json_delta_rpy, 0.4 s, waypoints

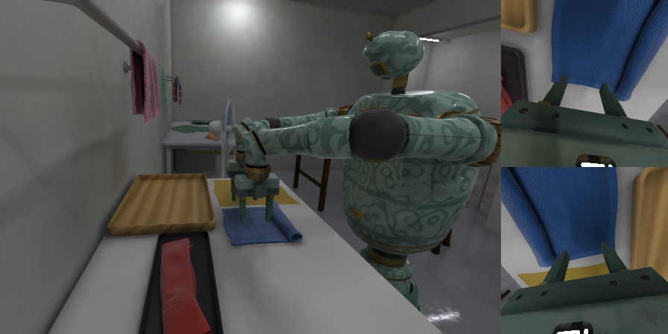R 514 -91 65, -2 1 -100, 100 0 -2, 60. L 514 62 63, -3 -1 -100, -100 -1 3, 60. Base. Camera 693 702 386, -23 -94 -26, -97 22 6

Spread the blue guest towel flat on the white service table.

{"right": {"position": {"x": 41.4, "y": 0.0, "z": -13.1}, "rotation": {"roll": 0.0, "pitch": -0.3, "yaw": 0.0}}, "left": {"position": {"x": 41.7, "y": 0.0, "z": -13.0}, "rotation": {"roll": 0.1, "pitch": -0.4, "yaw": 0.0}}, "base": {"forward": 0.0, "left": -0.1, "turn_left": 0.0}}
